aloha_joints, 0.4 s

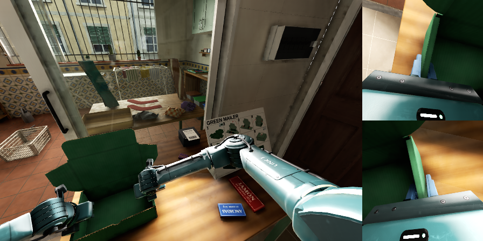R joints 70 20 -102 96 42 -71 87, 485 -37 26, 44 1 -90, 3 -100 0, 19. L joints 63 50 -93 108 -139 65 -107, 474 212 27, 42 2 -91, 3 -100 0, 9. Torso joints 410. Base. Camera 110 -34 584, 81 -32 -49, -37 -93 0
[1.104, 0.873, -1.626, 1.889, -2.426, 1.127, -1.869, 0.08, 1.224, 0.356, -1.774, 1.667, 0.735, -1.233, 1.515, 0.17, 0.410, 0.000, 0.000, 0.000]

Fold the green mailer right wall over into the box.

[1.104, 0.878, -1.627, 1.895, -2.430, 1.124, -1.869, 0.06, 1.223, 0.357, -1.764, 1.667, 0.745, -1.237, 1.502, 0.19, 0.409, 0.000, 0.000, 0.000]
